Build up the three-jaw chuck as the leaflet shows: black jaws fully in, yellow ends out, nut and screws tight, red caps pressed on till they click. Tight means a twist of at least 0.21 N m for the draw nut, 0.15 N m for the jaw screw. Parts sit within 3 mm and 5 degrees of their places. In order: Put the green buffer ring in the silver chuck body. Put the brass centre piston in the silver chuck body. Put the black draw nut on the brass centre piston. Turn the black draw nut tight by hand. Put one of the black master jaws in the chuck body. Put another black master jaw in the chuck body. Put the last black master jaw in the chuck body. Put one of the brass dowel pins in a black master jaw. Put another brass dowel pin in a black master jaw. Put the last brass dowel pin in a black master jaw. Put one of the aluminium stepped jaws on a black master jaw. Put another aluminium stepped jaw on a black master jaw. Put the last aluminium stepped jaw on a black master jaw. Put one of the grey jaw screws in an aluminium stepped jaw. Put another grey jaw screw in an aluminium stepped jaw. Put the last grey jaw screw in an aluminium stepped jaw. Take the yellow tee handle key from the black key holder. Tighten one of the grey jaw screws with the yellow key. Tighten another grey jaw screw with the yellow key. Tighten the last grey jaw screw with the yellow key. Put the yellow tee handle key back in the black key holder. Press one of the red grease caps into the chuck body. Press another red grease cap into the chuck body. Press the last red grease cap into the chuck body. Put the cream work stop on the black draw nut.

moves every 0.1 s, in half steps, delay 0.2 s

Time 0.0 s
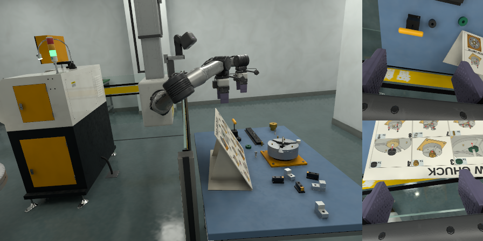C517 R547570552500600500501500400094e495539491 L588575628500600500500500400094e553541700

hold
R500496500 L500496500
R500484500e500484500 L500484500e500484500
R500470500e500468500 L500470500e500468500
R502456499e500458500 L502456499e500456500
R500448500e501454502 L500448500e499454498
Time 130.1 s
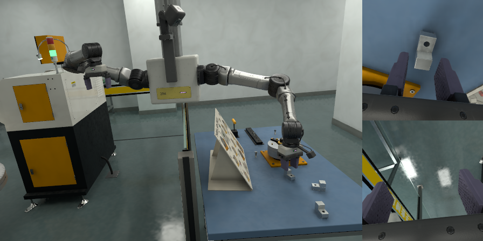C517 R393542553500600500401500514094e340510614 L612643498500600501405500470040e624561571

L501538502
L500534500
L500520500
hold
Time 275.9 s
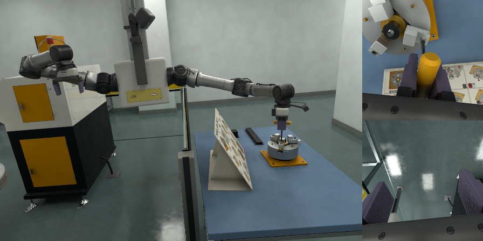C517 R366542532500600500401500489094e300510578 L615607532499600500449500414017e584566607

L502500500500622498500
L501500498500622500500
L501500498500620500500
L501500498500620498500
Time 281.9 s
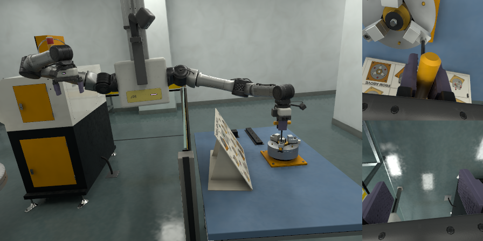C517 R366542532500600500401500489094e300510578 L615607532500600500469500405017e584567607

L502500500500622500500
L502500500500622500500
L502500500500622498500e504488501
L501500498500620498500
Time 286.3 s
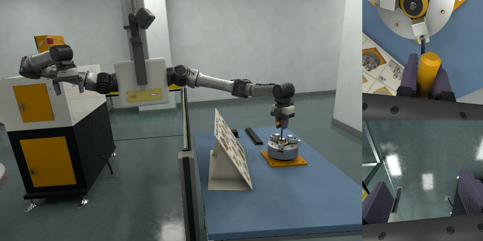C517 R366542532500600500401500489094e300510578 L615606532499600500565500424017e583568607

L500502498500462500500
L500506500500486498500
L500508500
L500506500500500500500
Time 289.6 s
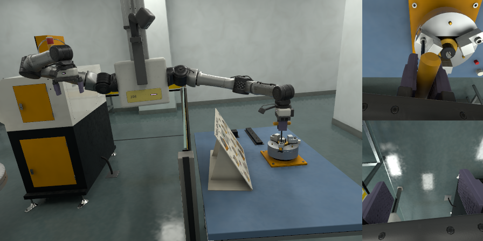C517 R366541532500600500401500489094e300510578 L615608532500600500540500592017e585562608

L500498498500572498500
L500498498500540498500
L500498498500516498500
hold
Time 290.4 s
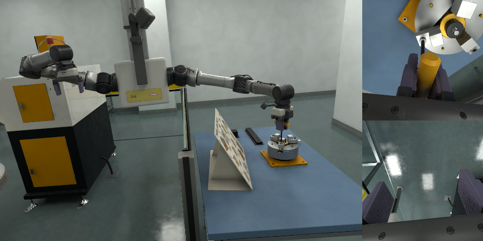C517 R366542532500600500401500489094e300510578 L615608532500600500587500550017e585562608

L499444504500490500500
L492434520500484500500
L485444543500472500500
L476478573500452500500
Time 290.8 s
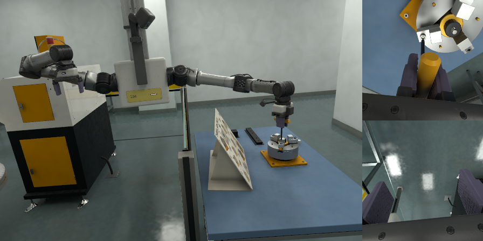C517 R366541532500600500401500489094e300510578 L615602532500600500581500559017e585560608

L466508599500434500500
L459524613500422502500
L456528619499418502500e496388614
L456528619499416502500
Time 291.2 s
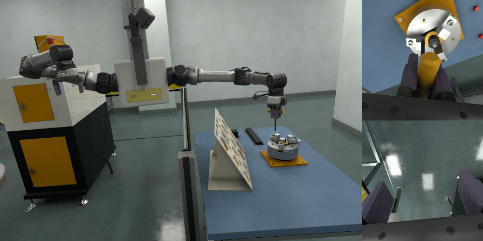C517 R366542532500600500401500488094e300510578 L610596546502600500557499582017e589550625

L457530621501416504500
L455530624501416504500
L457528621500416502500
L457528621500416500500
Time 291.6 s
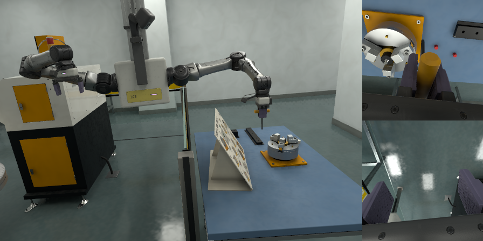C517 R366542532500600500401500489094e300510578 L600603574501600500493500600017e585523650

L457528621500416500500
L455528622500416502500
L456528619500418502500e461450542
L456528619500418502500e462458540
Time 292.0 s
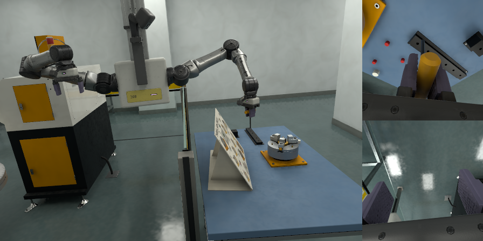C517 R366542532500600500401500489094e300510578 L592608596501600500443501582017e578511659

L458526617500418500500e463464535
L462524608500424500500e468472530
L468522590500436502500e475484526
L479528558500458502500e493504516
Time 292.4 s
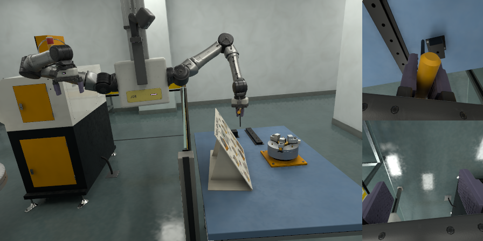C517 R366542532500600500401500489094e300510578 L583614621501600500406501535017e570501667

L488534529502480500500e509520504
L496524509
L500508502500498500500
hold
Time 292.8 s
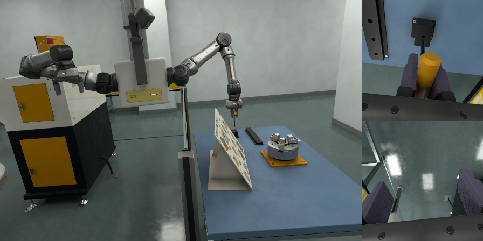C517 R366542532500600500401500489094e300510578 L577621635500600500400500502017e569502671

hold
L500514498
L500526498
L500526498
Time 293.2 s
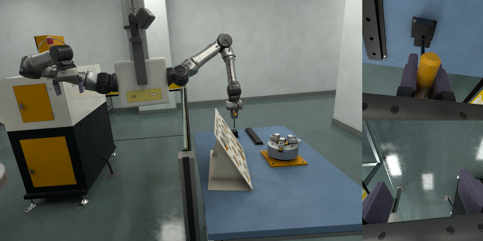C517 R366542532500600500401500489094e300510578 L578621635500600500400500501017e569503671

L500518498
L500510500
hold
hold
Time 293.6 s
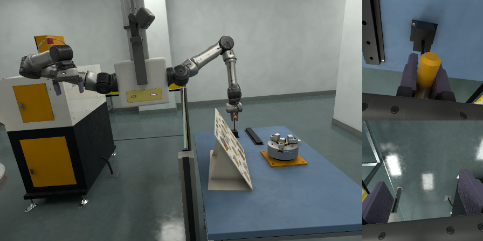C517 R366541532500600500401500489094e300510578 L578625635500600500400500502017e571506670

L498498500
L498492500
L500490500
hold
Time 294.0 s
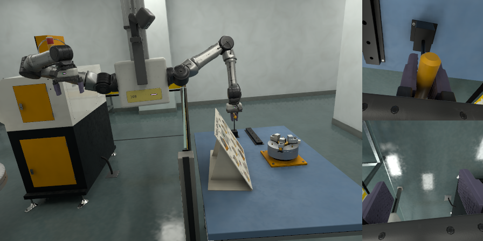C517 R366542532500600500401500489094e300510578 L577625635500600500400500502017e571505670

hold
hold
L500504500
L502508500
L502510500
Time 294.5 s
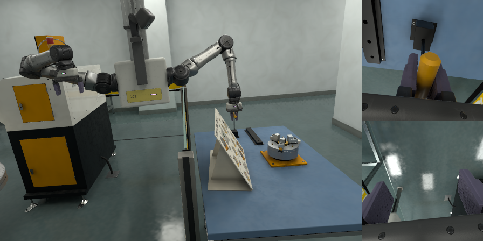C517 R366541532500600500401500489094e300510578 L578624635500600500400500502017e570504670

L500510500
hold
hold
hold
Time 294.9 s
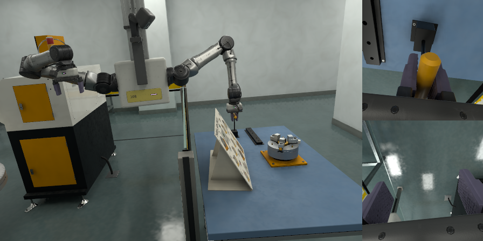C517 R366541532500600500401500489094e300510578 L578625635500600500400500502017e571505669

L498498500
L498490500
L500490500
hold
hold
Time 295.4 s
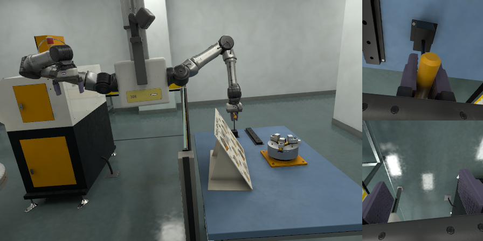C517 R366542532500600500401500489094e300510578 L578625635500600500400500502017e571505670

hold
L500504502
L500508502
L500510500e504512501
L500510500e504512501
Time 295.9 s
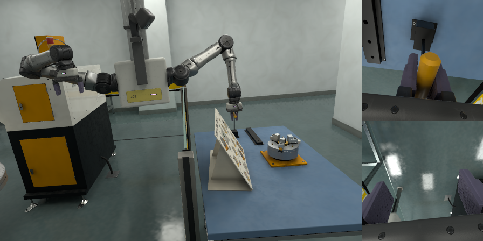C517 R366541532500600500401500489094e300510578 L578625635500600500400500502017e571505669

Le502508501
L500502500
hold
hold
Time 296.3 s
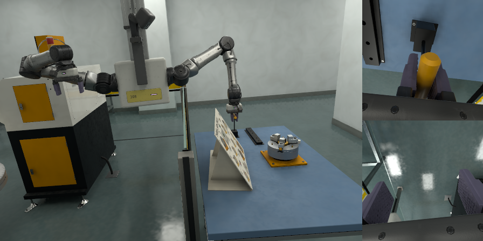C517 R366541532500600500401500489094e300510578 L578626635500600500400500502017e571506670

L500502500
L500506500
L500510500
L500510500
hold
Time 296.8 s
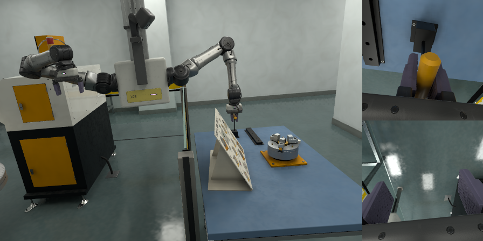C517 R366542532500600500401500489094e300510578 L578627635500600500400500502017e572507670

hold
hold
L500514500
L500528500
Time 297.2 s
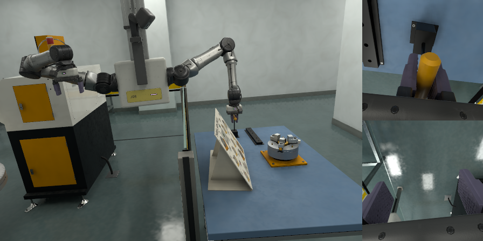C517 R366542532500600500401500489094e300510578 L578628635500600500400500502017e572508669

L500534500
L500530500
L500518500
hold
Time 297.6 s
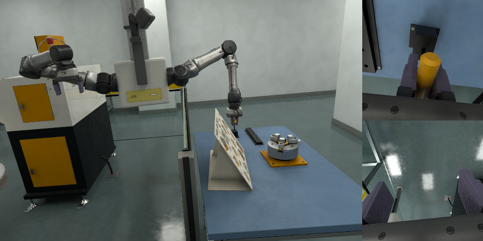C517 R366541532500600500401500489094e300510578 L578635635500600500400500502017e575514668

L500500500500500502500
hold
hold
L500500500500502500513
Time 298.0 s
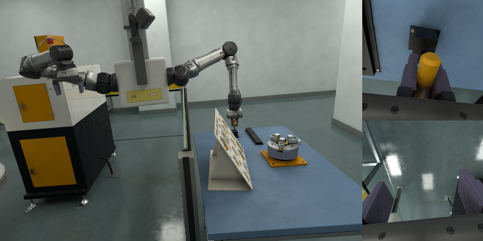C517 R366542532500600500401500489094e300510578 L578635635500600500400500502017e576514668

hold
hold
hold
hold
